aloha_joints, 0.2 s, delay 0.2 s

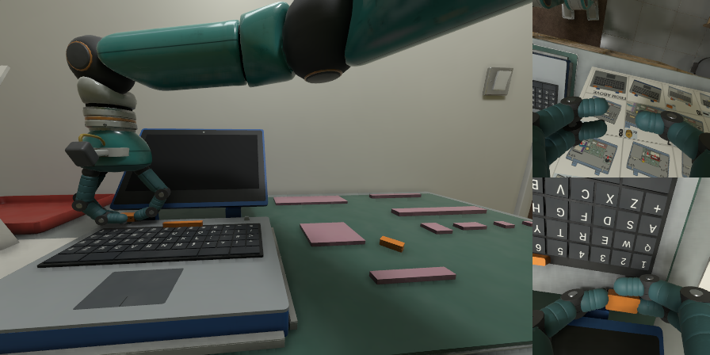R joints 117 14 -78 61 92 -87 -21, 515 130 39, 1 0 -100, -4 100 0, 14, tips 0 -20 129, 12 2 128, -12 21 131. L joints 108 104 -52 119 118 -108 -42, 370 342 250, 0 1 -100, 1 100 1, 24, tips 0 22 129, 12 -20 131, -12 -20 130. Torso joints 402. Base. Camera 188 -24 165, 95 -25 -18, -25 -97 0
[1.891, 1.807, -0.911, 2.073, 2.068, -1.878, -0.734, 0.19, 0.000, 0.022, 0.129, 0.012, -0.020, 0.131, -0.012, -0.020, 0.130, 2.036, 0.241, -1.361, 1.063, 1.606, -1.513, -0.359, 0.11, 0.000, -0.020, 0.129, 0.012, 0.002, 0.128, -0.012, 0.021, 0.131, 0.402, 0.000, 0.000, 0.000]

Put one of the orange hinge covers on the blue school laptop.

[1.890, 1.806, -0.911, 2.073, 2.068, -1.878, -0.735, 0.19, 0.000, 0.022, 0.129, 0.012, -0.020, 0.131, -0.012, -0.020, 0.131, 2.033, 0.245, -1.361, 1.067, 1.604, -1.511, -0.360, 0.00, 0.000, -0.015, 0.127, 0.012, 0.003, 0.128, -0.012, 0.011, 0.127, 0.402, 0.000, 0.000, 0.000]
